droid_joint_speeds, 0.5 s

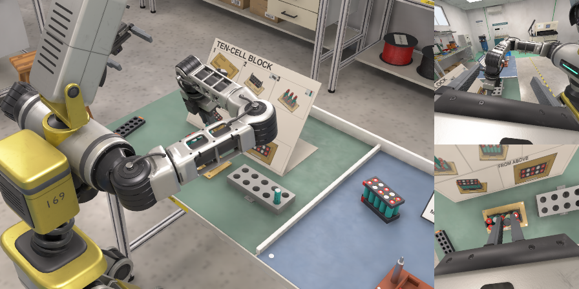R joints 101 22 -93 103 -98 87 83, 461 -37 155, 32 -1 -95, -4 -100 0, 16. L joints 39 39 3 123 -57 75 -41, 338 126 370, 3 -100 -7, -94 0 -33, 110. Torso joints 348. Base. Camera -387 -854 996, 58 53 -62, 68 -74 0

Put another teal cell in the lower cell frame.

[-0.15, 0.01, -0.10, 0.04, -0.16, -0.12, 0.06, 1.00, 0.00, 0.00, 0.00, 0.00, 0.00, 0.00, 0.00, 0.00, 0.000, 0.000, 0.000, 0.000]
